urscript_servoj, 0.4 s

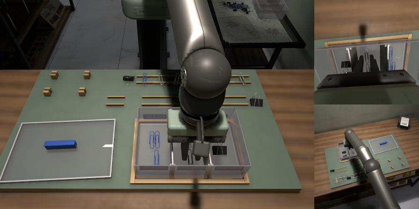R joints -9 68 1 41 -3 65 11, 773 115 46, 10 0 -99, -1 -100 0, 18. Torso joints 518. Camera 1021 41 519, -64 0 -77, 0 100 0
servoj([-0.1518, 1.1950, 0.0259, 0.7140, -0.0470, 1.1324, 0.1845])
rq_move(212)
set_torso([0.518])

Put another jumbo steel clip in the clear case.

servoj([-0.1526, 0.9837, 0.0255, 0.9654, -0.0454, 1.0919, 0.1910])
rq_move(196)
